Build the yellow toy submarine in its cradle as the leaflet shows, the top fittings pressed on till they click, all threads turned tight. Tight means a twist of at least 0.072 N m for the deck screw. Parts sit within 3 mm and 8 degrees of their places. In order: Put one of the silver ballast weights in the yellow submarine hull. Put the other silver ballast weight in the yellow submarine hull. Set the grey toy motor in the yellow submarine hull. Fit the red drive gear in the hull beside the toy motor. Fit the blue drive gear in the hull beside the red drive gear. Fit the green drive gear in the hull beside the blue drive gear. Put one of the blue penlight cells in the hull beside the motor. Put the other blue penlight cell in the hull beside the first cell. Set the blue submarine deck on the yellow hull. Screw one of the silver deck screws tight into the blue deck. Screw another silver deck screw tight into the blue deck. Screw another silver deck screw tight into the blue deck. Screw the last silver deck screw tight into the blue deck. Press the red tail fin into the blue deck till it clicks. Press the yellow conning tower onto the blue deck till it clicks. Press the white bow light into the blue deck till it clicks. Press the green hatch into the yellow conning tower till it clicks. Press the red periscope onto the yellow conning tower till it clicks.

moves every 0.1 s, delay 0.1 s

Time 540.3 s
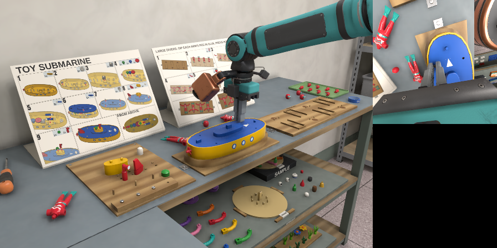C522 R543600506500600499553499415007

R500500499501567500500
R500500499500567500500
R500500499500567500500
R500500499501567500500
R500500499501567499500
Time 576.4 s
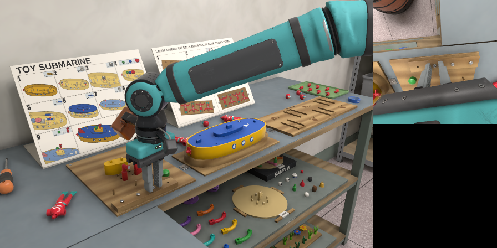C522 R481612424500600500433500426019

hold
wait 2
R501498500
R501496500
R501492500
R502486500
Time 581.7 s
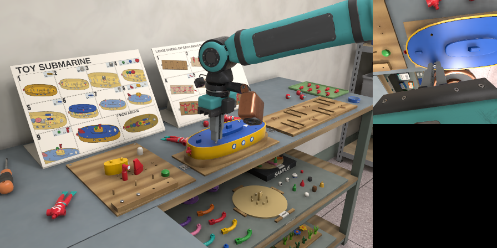C522 R521598465500600500567500574008

R502500498
R503500499
R503501500
R502502502
R500502501
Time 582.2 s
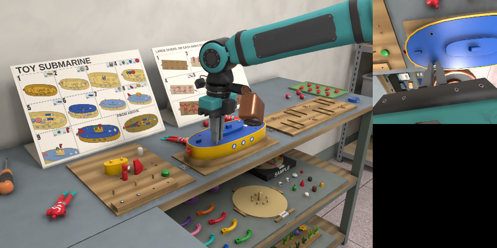C522 R522599465500600500567500574008

R499501501
R499500499
R500500498
R501500498
R502500498
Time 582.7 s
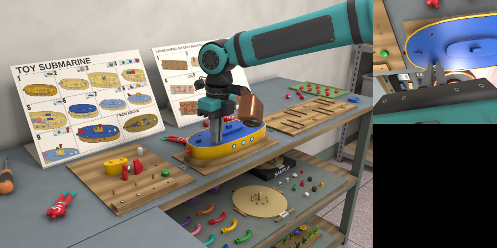C522 R521600465500600500567500574008

R502500499
R501500500
hold
hold
R500500500500516500500
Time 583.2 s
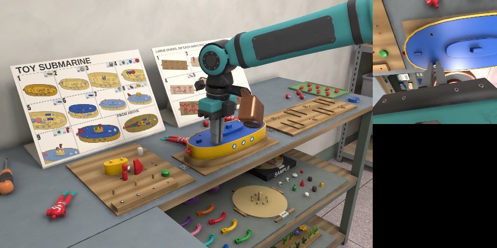C522 R521600465500600500567500574008

R500500500500533500500
R500500500500551500500
R500500500500559500500
R501500499500565500500
R501500499500566500500
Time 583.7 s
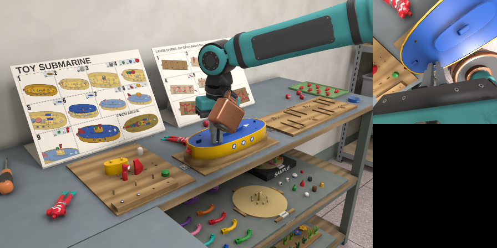C522 R521600465500600500598500521008

R501500499500567501500
R501500499500566501500
R501500499500566501500
R501500499500566501500
R501500499500567500500
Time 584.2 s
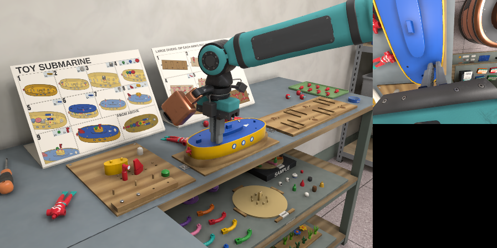C522 R521600465500600500568500427008

R501500499500567500500
R501500500501566500500
R501500500501566500500
R501500500501566500500
R501500500501566500500
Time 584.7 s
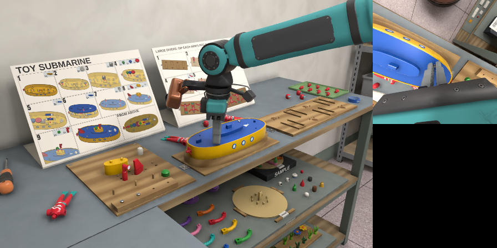C522 R521600465500600499472499404008

R501500499501566500500
R501500499500566500500
R501500500500567500500
R501500500500567499500
R501500500500566499500
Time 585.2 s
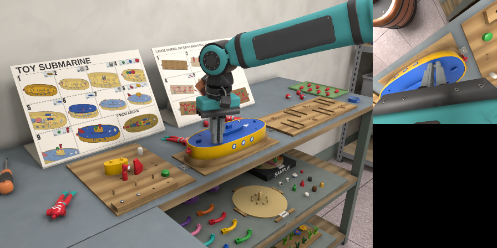C522 R521600465499600500403499475008

R500500500500566499500
R501500500500566499500
R501500500500566499500
R501500500500566500500
R501500500500566500500
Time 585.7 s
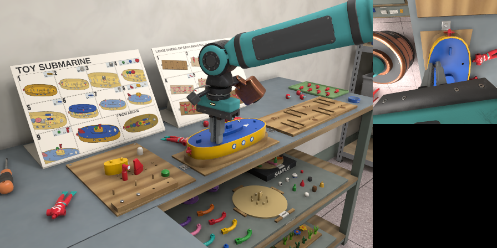C522 R521601465500600500429500570008

R501500500500566500500
R501500500499565500500
R501500499499560500500
R501500499499550500500
R501500499500532500500
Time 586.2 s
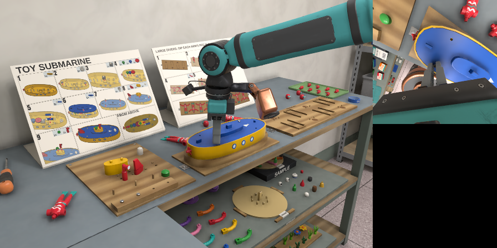C522 R521601465500600500520500598008

hold
hold
hold
hold
R501500500499500500510
R501500500499500500509
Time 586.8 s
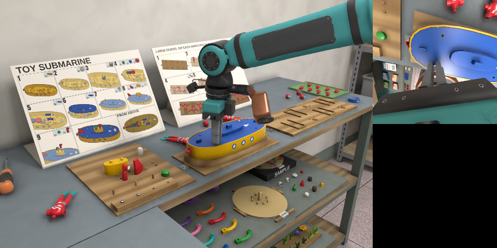C522 R521601465500600500539500592008

hold
hold
R501498499501491500500
R501498499501476500500
R501498499500458500500
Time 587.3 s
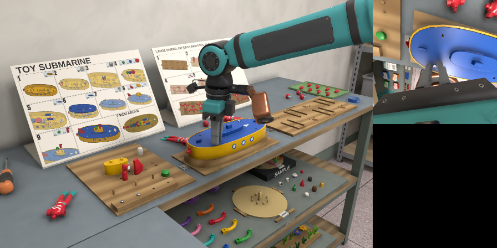C522 R521601465500600500538500593017

R501499499500445500500
R500499500500438500500
R500499499500435500500
R500499499500434500500
R501499499500434500500
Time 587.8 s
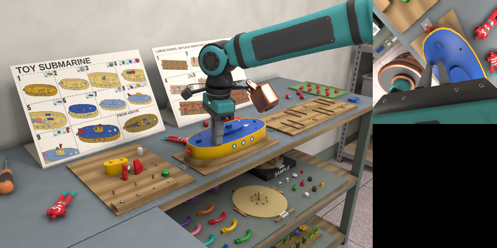C522 R521601465500600500459500591017

R501499500501434500500
R501499500501434501500
R501499500500434501500
R501498499500434500500
R501498499500434500500
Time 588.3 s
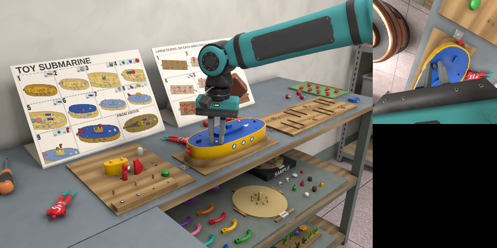C522 R521601465500600500401500512017

R501499499501434500500
R501499500500434501500
R501499500500434501500
R501498500500434501500
R501499499500434500500
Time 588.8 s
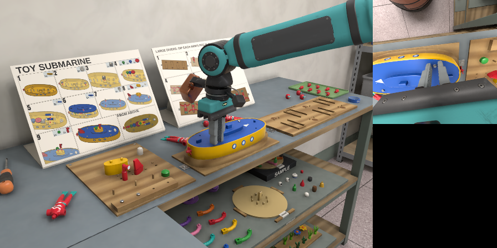C522 R521601465500600500439500421017

R501499499500434500500
R500499500500434500500
R500499500499434500500
R501498500499434500500
R501499499499434500500
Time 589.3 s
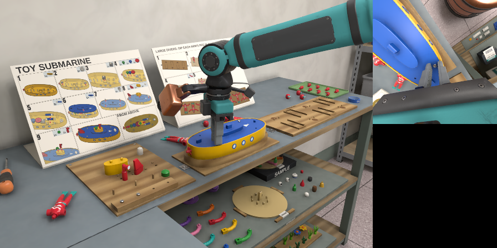C522 R521601465500600500537500407017

R501499499500434500500
R501499499500434500500
R500499500500434500500
R501499500500434500500
R500499500500434500500
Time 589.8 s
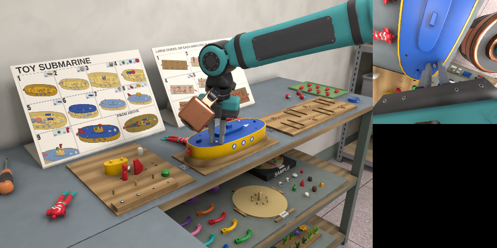C522 R521601465500600500599500483017

R501498500500438500500
R500498500500444499500
R501499500500459499500
R501499499500477499500
R501499499500492500500
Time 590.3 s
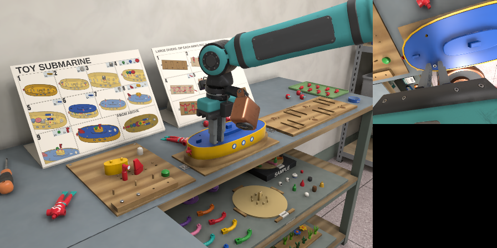C522 R521601465500600500574500568017

hold
hold
R501499500500501500484
hold
R501499499500500500500
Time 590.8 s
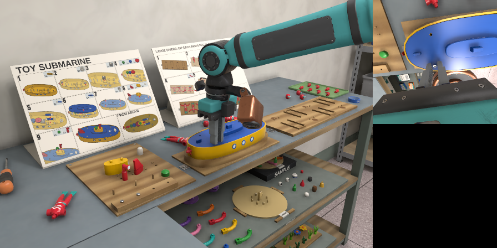C522 R521601465500600500569500573008

hold
R501499499500502500500
R501499500500516500500
R501499500500533500500
R501499500500549500500
R500499500500559500500
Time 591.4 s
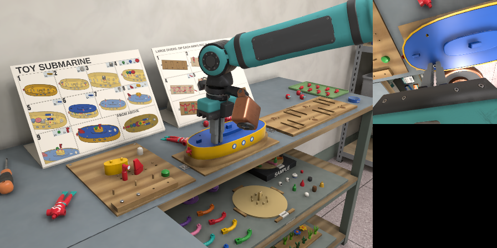C522 R521601465500600500580500560008

R500499500500564500500
R501499499500566500500
R501499499500566500500
R501499499500566501500
R501499499500566501500
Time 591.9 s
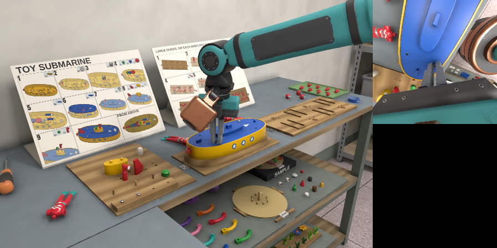C522 R521601465500600500595499468008

R501499499501566500500
R501499500501566500500
R501499500501566500500
R501499500500566500500
R501499500500566500500
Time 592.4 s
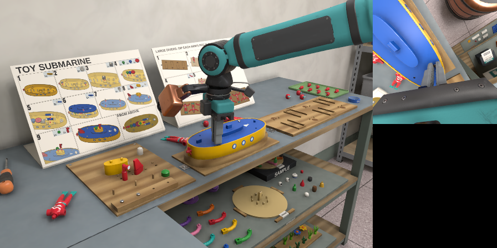C522 R521601465500600500521500402008

R501499500501566500500
R501499499501566500500
R501499499501566500500
R501499499501566500500
R500499500500566500500
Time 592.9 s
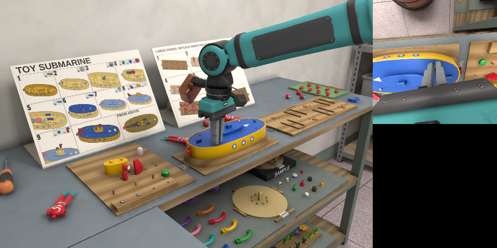C522 R521601465500600500427499431008

R500499500500566500500
R500499500500566499500
R501499499500566499500
R501499499500566500500
R501499499500566500500
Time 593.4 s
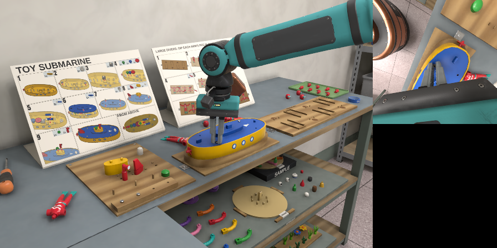C522 R521601465500600500404500527008

R501499500500566500500
R500499500499566500500
R500499500499566500500
R500499499499565500500
R501499499500559500500
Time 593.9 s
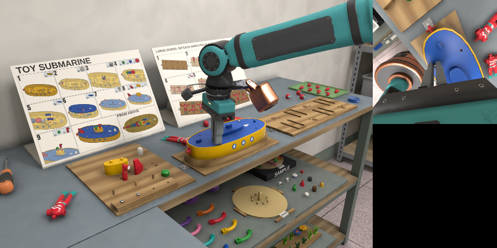C522 R521601465500600500474500596008

R501499499500550500500
R501499499500531500500
R501499500500515500500
hold
hold
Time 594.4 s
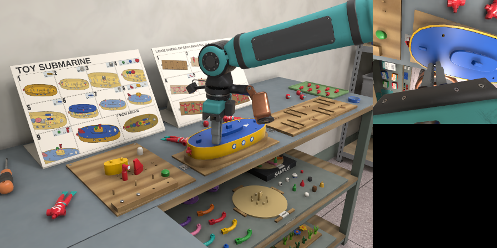C522 R521601465500600500539500592008

hold
R501499499500500500510
R501499499500500500509
hold
hold
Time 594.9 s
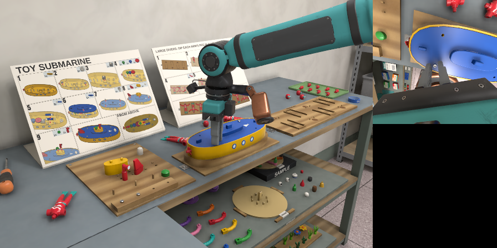C522 R521601465500600500540500592017

R500499500500491500500
R500499500500476500500
R501499500500458500500
R501499499500445500500
R501498499500438500500
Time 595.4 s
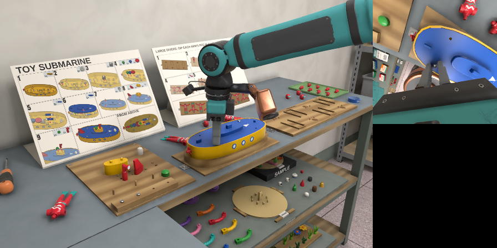C522 R521601465500600500507500600017

R500499499500435500500
R501499500500434500500
R501499500500434500500
R501499500500434500500
R501499499500434500500
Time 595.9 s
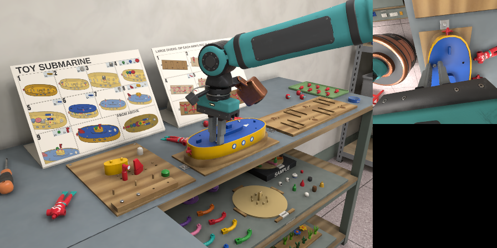C522 R521601465500600500419500559017

R501499499500434501500
R501498499500434501500
R501498499500434501500
R501499500501434501500
R501499500501434501500
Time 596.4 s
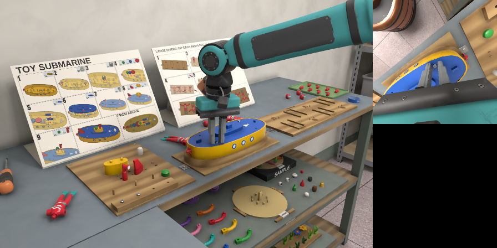C522 R521601465500600499408500461017

R501499500500434500500
R500499499500434500500
R500499499500434500500
R501499499500434501500
R501498500500434500500
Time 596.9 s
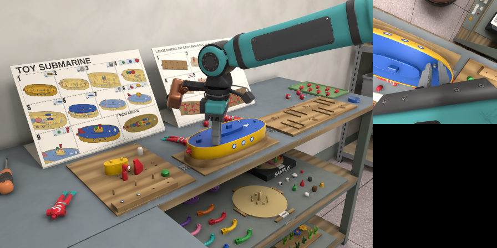C522 R521601465500600500486500401017

R501499500500434500500
R500499500500434500500
R501499499499434500500
R501498500499434500500
R501499500499434500500
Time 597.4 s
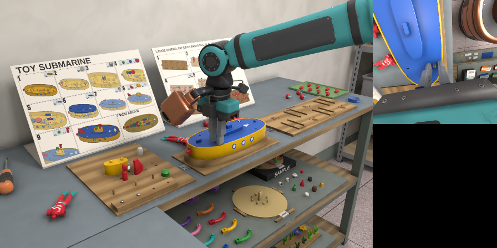C522 R521601465500600500578500437017

R500499500500434500500
R500499499500434500500
R501499499500434500500
R501499499500438499500
R501499500500444499500
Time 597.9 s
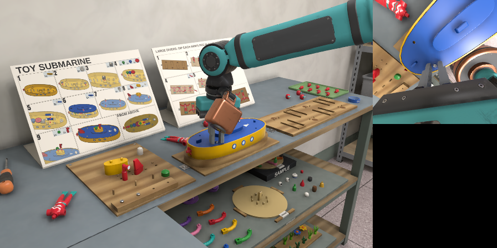C522 R521601465499600500594501534017

R500499500500459500500
R501499500500477500500
hold
hold
hold
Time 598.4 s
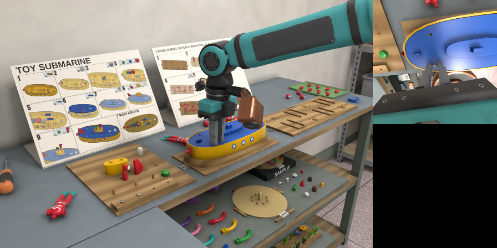C522 R521601465500600500568500573017

R500499499500500500484
hold
hold
hold
R501499500500503500500
R501499500500516500500
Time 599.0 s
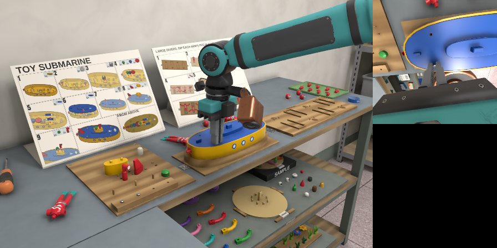C522 R521601465500600500568500573008

R501499500500533500500
R501499499500549500500
R501499499500559500500
R501499499500564500500
R501499500500566501500
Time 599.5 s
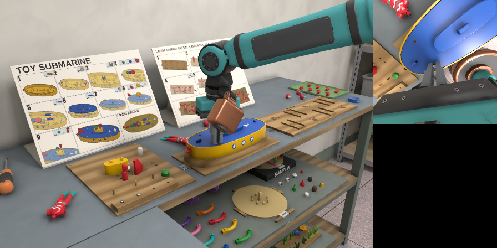C522 R521601465500600500598500519008

R501499500500566501500
R501499500500566500500
R501499500500566500500
R501499500501566500500
R501499499501566500500
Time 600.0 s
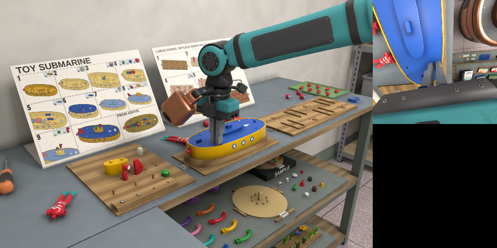C522 R521601465500600499567499426008

R501499499501566500500
R501499499501566500500
R501499500501566500500
R501499500501566500500
R501499500500566500500
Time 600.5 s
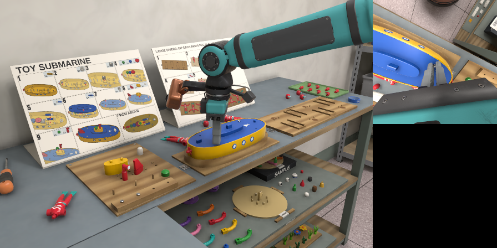C522 R521601465500600500471500404008

R501499499500566500500
R501499499500566500500
R501499499501566499500
R501499499500566499500
R500499499500566499500
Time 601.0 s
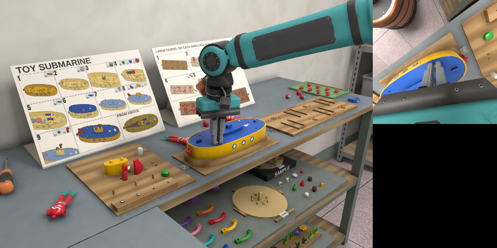C522 R521601465500600500403500476008

R500499499500566500500
R500499499500566500500
R501499499500566500500
R501499499500566500500
R501499499499566500500
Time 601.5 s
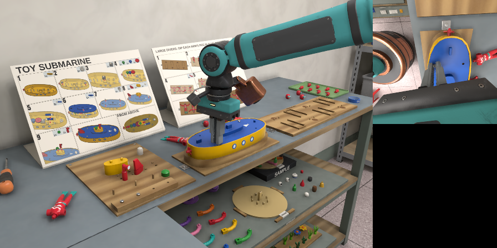C522 R521601465500600500430499571008

R500499499499566500500
R500499500499565500500
R500499500499559500500
R501499500499550500500
R501499499500532500500
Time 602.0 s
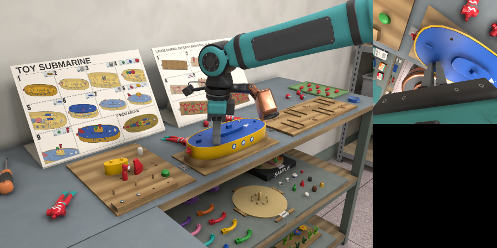C522 R521601465500600500520500598008

hold
hold
hold
hold
R501499500500500500510
R501499500500500500509
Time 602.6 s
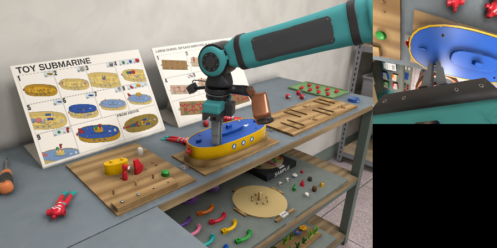C522 R521601465500600500539500592008

hold
hold
R500498499500491500500
R500498499500476500500
R500499499500459500500
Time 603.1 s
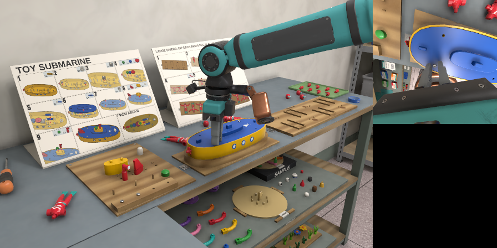C522 R521601465500600500534500594017

R501499499500445500500
R501499500500438500500
R501499500500434500500
R501499500500434500500
R501499499500434500500
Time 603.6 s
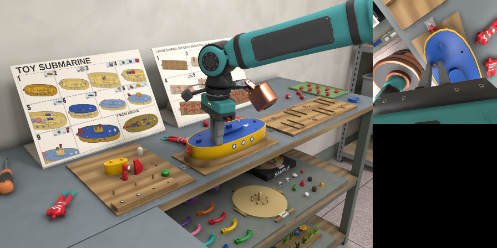C522 R521601465500600500449500586017

R501498499500434501500
R501499499500434501500
R501499500501434501500
R501499500501434500500
R500498499501434500500
